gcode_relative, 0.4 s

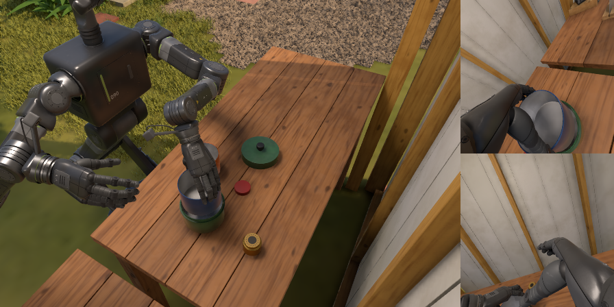R 474 -344 1238, 43 78 -46, 90 -37 22, 96, tips 15 -12 123, 21 106 124, 4 106 125, -13 107 122, -28 104 102. L 517 -162 1027, 0 0 -100, -87 50 0, 96, tips 15 22 119, 22 -113 121, 4 -112 122, -12 -108 121, -28 -103 103. Base. Camera 932 -595 1792, -38 56 -73, 84 54 -3

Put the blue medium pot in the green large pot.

T2 G91 G1 X0.9 Y-0.2 Z-47.3 A-0.3 B0.2 C0.0 S96.0
